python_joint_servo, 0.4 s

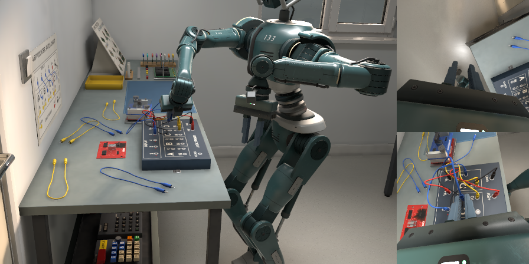R joints 95 -15 -121 57 -81 110 -18, 461 -31 115, -6 -71 -70, -100 9 0, 10. L joints 125 86 -120 115 -94 90 -118, 385 435 184, 12 9 -99, 57 -82 -1, 26. Torso joints 383. Base. Camera 951 1383 628, -37 -86 -36, -92 38 4
right.servo_j([1.661, -0.270, -2.116, 0.993, -1.409, 1.914, -0.318])
right.gripper.move(0.010)
left.servo_j([2.174, 1.507, -2.089, 2.004, -1.643, 1.570, -2.052])
left.gripper.move(0.026)
torso.move(0.383)
base.move(0.000, 0.000, 0.000)

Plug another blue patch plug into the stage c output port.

right.servo_j([1.620, -0.219, -2.136, 1.047, -1.445, 1.863, -0.295])
right.gripper.move(0.000)
left.servo_j([2.169, 1.509, -2.093, 2.005, -1.647, 1.562, -2.052])
torso.move(0.386)
